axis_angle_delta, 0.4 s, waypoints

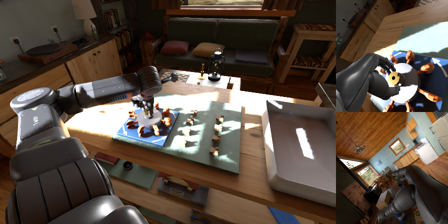R 362 -353 601, 100 3 -9, 5 -97 23, 96, tips 15 -12 123, 21 106 124, 4 106 125, -13 107 122, -28 104 102. L 354 542 93, 1 -1 -100, -19 -98 1, 33, tips 15 -23 124, 23 -72 125, 6 -71 125, -10 -40 66, -22 -39 60. Base. Head 49 38. Camera 75 66 533, 49 59 -64, 75 -66 -4

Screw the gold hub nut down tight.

right position: 0.0 0.1 0.0; rotation: 0.50 -0.80 -0.33 0.1
left position: -0.2 0.2 -0.1; rotation: -0.01 0.00 -1.00 37.1; gripper: 2.9; thumb: 0.0 -0.5 -0.1; index: 0.0 0.3 0.0; middle: 0.0 0.3 0.0; little: 0.1 0.0 -0.1
base: 0.0 0.0 0.0
head: -0.1 0.0
